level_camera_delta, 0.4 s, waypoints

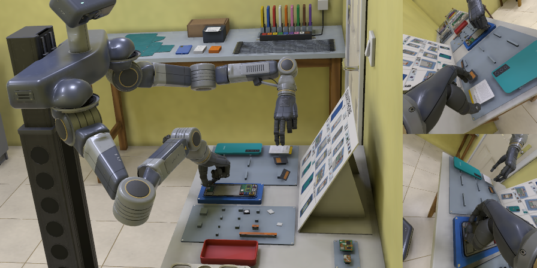R -32 880 1624, 1 100 2, 64 -2 77, 0, tips 17 35 106, 19 55 108, 6 43 69, -10 41 61, -21 40 55. L 205 838 1852, -1 100 -2, 22 3 98, 65, tips 15 -7 124, 24 -87 126, 6 -87 125, -10 -41 66, -22 -39 60. Base. Camera 895, -3 40 92, 100 8 0

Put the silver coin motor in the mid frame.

R500503499500501500500t500502499i500497499m500500500r500500500l500500500 L500500500501500499501t500500500m500500500r500500500l500500500 B500500500
